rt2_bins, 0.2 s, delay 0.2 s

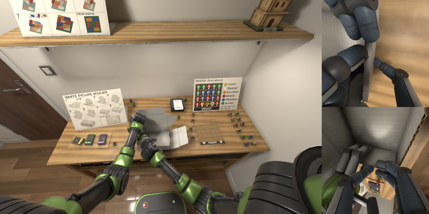R 492 107 83, 36 36 -86, -93 3 -37, 3, tips 0 -12 145, 12 10 146, -12 6 145. L 544 115 25, -6 -19 -98, 7 98 -19, 3, tips 0 2 143, 12 -18 145, -12 -18 145. Base. Head -5 50. Camera 104 -9 895, 64 -6 -76, -10 -100 0

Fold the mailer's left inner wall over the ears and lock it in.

0 128 128 128 128 128 128 255 128 135 125 128 122 126 128 123 126 128 128 128 128 128 128 255 128 128 128 128 128 128 128 128 128 128 128 128 128 128
